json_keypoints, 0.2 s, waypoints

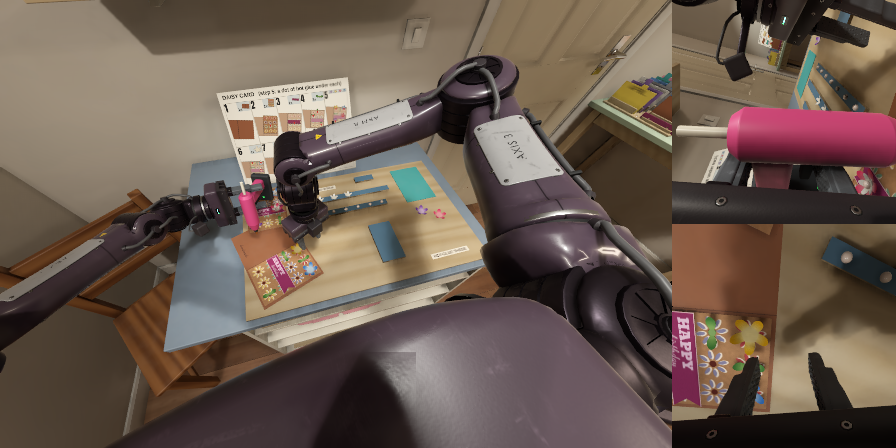R 450 -85 57, 0 0 -100, 36 -93 0, 44. L 579 6 144, 1 -99 -11, -18 11 -98, 48. Base. Head -23 55. Camera 123 -27 600, 53 -22 -82, -38 -92 0
{"right": {"points": [450.4, -84.3, 177.0, 438.8, -54.6, 56.9, 461.9, -114.5, 57.0]}, "left": {"points": [577.2, 125.2, 156.8, 572.6, 9.4, 110.6, 584.5, 2.3, 176.8]}, "base": [0.0, 0.0, 0.000], "head": [-0.395, 0.959]}

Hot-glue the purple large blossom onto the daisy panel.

{"right": {"points": [450.7, -83.8, 176.8, 439.0, -54.1, 56.8, 462.2, -113.9, 56.9]}, "left": {"points": [577.5, 125.8, 156.9, 573.1, 10.1, 111.1, 584.7, 3.0, 176.7]}, "base": [3.2, 14.9, -0.088]}
